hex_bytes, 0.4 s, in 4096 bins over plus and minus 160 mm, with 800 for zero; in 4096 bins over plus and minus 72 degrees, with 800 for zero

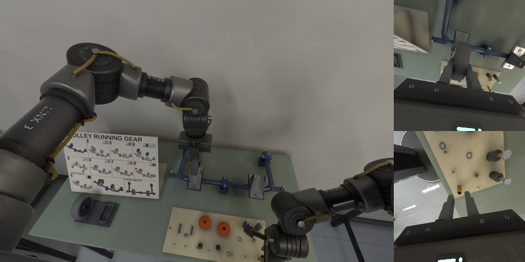R 232 736 112, 0 100 0, 28 0 96, 26. L -6 573 400, -1 100 1, 99 1 -15, 30. Base. Camera 815, 0 73 69, 100 0 0

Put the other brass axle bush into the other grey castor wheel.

7FB7FF951800800800C3785C7F996C800800800FFF800800800
